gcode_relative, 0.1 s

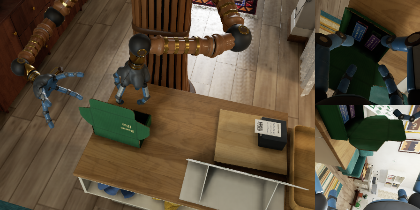R 749 -262 1025, 37 90 -24, 72 -11 69, 195, tips 0 -137 159, 138 0 162, 0 137 162, -138 0 161. L 696 7 1085, 1 -19 -98, -90 42 -10, 87, tips 0 53 179, 53 0 179, 0 -53 179, -54 0 179. Base. Camera 1537 283 2119, -61 -11 -78, -19 98 1

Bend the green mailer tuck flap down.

T2 G91 G1 X3.1 Y0.5 Z5.8 A-2.5 B0.7 C5.8 S87.0
